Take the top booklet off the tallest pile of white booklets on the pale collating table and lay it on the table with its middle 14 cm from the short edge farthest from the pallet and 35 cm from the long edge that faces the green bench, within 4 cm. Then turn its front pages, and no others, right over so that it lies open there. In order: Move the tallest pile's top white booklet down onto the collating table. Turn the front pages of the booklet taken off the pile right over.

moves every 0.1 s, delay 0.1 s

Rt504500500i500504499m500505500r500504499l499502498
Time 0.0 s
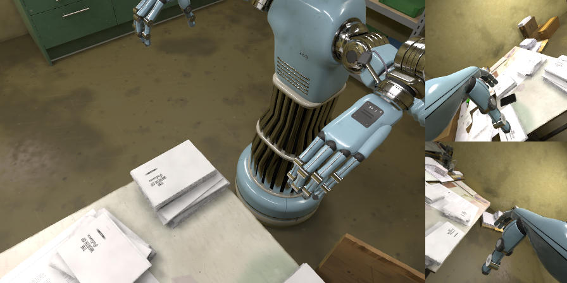C551 R474609431500600500419500441108t516523626i525655627m507655627r489656622l472656603e474589518 L553624337500600500581500559108t516477626i525345627m507345627r489344622l472344603e637630362

Rt510508502i501509496m499513495r498512494l496503497
Rt510508502i501509496m498513495r496512494l494503498
Rt511515503m498513495r495512493l494503498
Rt511515502m499513494r496512493l496503497
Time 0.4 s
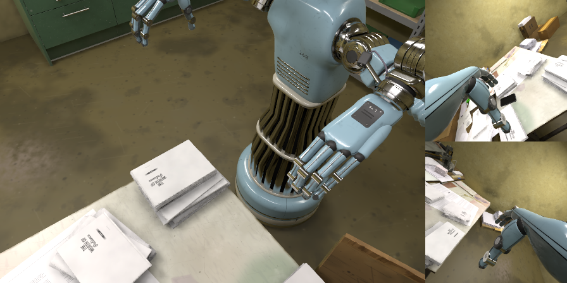C551 R474609431500600500419500441108t526530628i526664624m505668623r486668617l468656603e474589518 L553624337500600500581500559108t516477626i525345627m507345627r489344622l472344603e637630362

Rt510519500m500512493r498511492l498503497
Rt510520499m500510494r499509494l498503496
Rt510521498m500507497r500507496l499503496
Rt509521497m500505498l498504496
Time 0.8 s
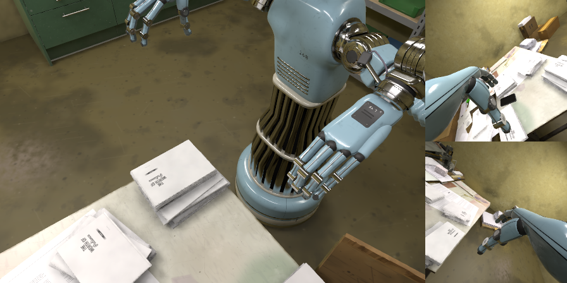C551 R474609431500600500419500441105t540553629i526665623m505683616r483681608l464660599e474589518 L553624337500600500581500559108t516477626i525345627m507345627r489344622l472344603e637630362

Rt508521495m500505499r500504498l498506493
Rt507520493m500504498r499504497
Rt506520491m500504498r499504497l499503496
Rt505520490m500504498r500504498l499503496
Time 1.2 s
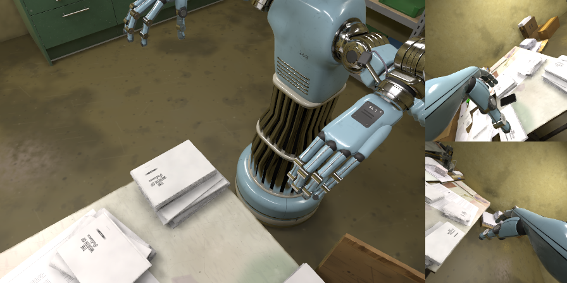C551 R474609431500600500419500441079t552582621i526665623m505690613r482688604l463665594e474589518 L553624337500600500581500559108t516477626i525345627m507345627r489344622l472344603e637630362

Rt504519490m500504499r500503498 Lt500499500i500501500m500501500r500501500l500501501
R500504497500499500500t503518489m500504499r500503498l498503496 L500506500499500502500t500492502i500512500m500512500r500512500l500507503
R498511493501498499500t502514490m500504498r500504497l498503496 L500515498496501505500t500490502i500512500l500509503
R497519487502497498500t501512490m500504498l498503496 L499526496494502509500t500490500i500512500m500512500r500512500l500512501
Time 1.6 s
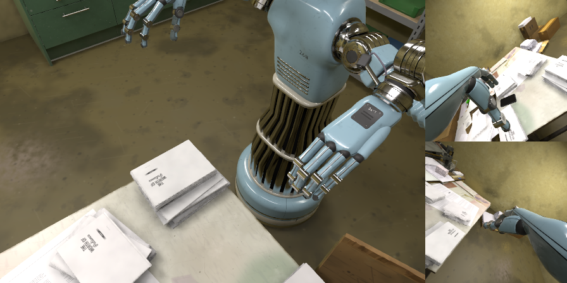C551 R473611430500600500420500440060t556603610i526665623m505695611r482692602l462667591e474590518 L552626337498600499581502558104t516473627i525353628m506352627r489352623l472350606e637632362

R496525482502497498500t500511490m500504498r500503498l499503495 L498534495492502512500t500488500i500512500m500512500r500512500l500511499
R496529480501496498500t500509490m500504498r499503498l499503495 L497536494491502514500t500490500i500512500m500512500r500512500l500511499
R496530480501496498500t500507491m500504497r499503497l499503495 L495535493491502515500i500512500m500512500r500512500l500511499
R495530481502496498500t499505492m500504497r499503497l499503495 L494534494491502515500t500494499i500512500m500512500r500512500l500512500
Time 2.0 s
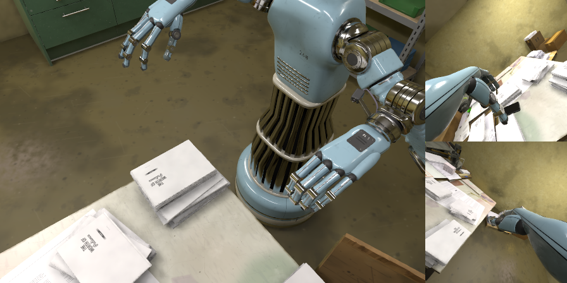C551 R472622422504600503423505436049t557617597i526665623m505700608r481697599l461669589e471595513 L550640334479597487580525554076t516460628i525368627m506368627r489367622l472365606e639657370

R496529480501496499500t498505492m500504497r500503497 L492533497491502514500t500495499i500512500m500512500r500512500l500512500
R496529481501497499500t496505493m500503498r500503497l499503495 L491532502491502514500t500490500i500512500m500512500r500512500l500512500
R496530481501497498500t495504493m500503498r500503497 L489531507491503515500t500489500i500511500m500511500r500511500l500505500
R496530481501496498500m500503497r500503497e497513489 L486530512492503515500t500488500i500505500m500505500r500505500l500505500
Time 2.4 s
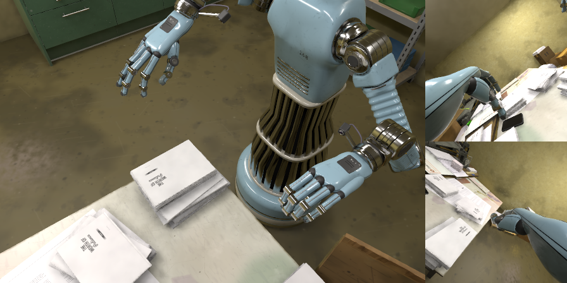C551 R470635414506600507427509432045t554623587i526665623m504705605r481700595l460669588e469601507 L546653333458587475574549546051t516451628i525384627m506383627r489383622l472381606e638681388

R496530481501496499500t498501496m500503497r500503497 L484530516492502515500t500488499i500503500m500504500r500503500l500504500
R496530481501497499500m500503497r500503497 L482529523491502515500t500489499e492525552
R496530481501498499500m500503498r500503496 L479528529491503515500t500499500i500502500e498516547
R496529482500498499500m500503498 L479524533492503514500t500495500i500506499m500503499
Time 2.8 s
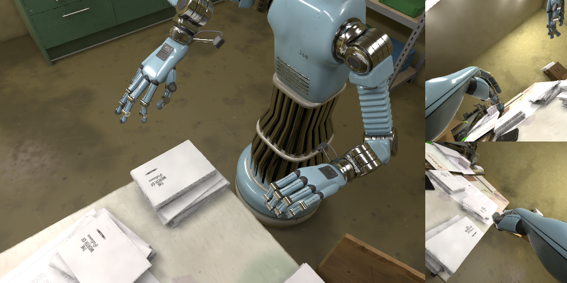C551 R468650404508599510431513429046t551625582i526665623m504710601r481705589l460670588e467609499 L536667343436569466560572534032t516437627i525388627m506389627r489387622l472385606e635697416

R497527484500498499500m500503497 L481520534494502512500t500498500i500501500m500501500
R498526486501498499500m500503496 L483517535495502510500t500491499i499503500m500502500
R498525486501498499500m500503496 L487518534496501508500t500498499i500497500m500498500e543465462
R498525486500498499500m500503497 L491519534496501507500e527473467
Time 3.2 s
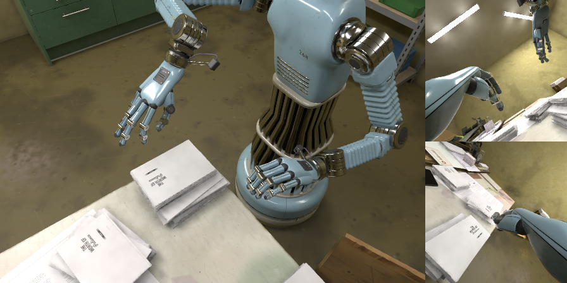C551 R467660398510599512433515427048t551625582i526665623m504713597r481706588l460670588e467614495 L528674356427556462549583527025t516432627i524392627m506390627r489388622l472385606e643693419

R497527486500498500500t500500501m500502498 L491516540495502509500e508489483
R496530486500498499500m500502497l499503495 L490515546495503510500e497500496
R497532486500498499500m500502497 L489517547495503510500e489508501
R498533488 L487519546494503510500e482513503
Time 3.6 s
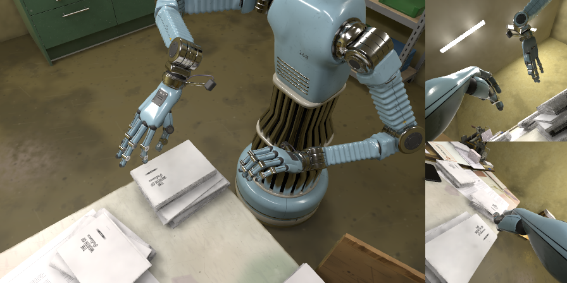C551 R466673392511599513436517425049t551625583i526665623m504717593r481706588l460670587e468621490 L525681373420543459538590521028t516433626i525389627m506388627r489387622l472385606e649687411

R498531490500499500500l499503495 L482521543494502511500e473518504
R499526493500499500500 L476521541494502511500
R500521496 L472521539494503510500
R500517498l499503495 L469520537495502509500
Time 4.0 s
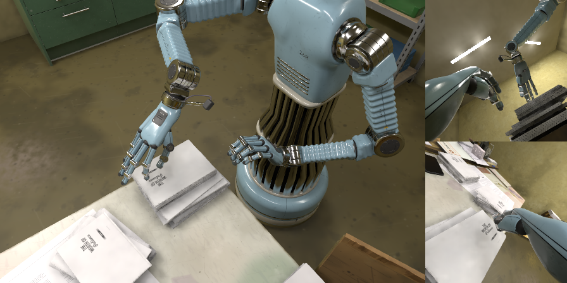C551 R465685388511598514437518424050t551625583i526665623m504718591r481706588l460670586e469628486 L516690392413526457523597512028t516433626i525389627m506388627r489388622l472385606e638694414

R500513499 L471516532496502507500
R500511500l499503495 L475512525497502505500
R500508500l499503495 L480508517
R500506500 L484505511500501501500
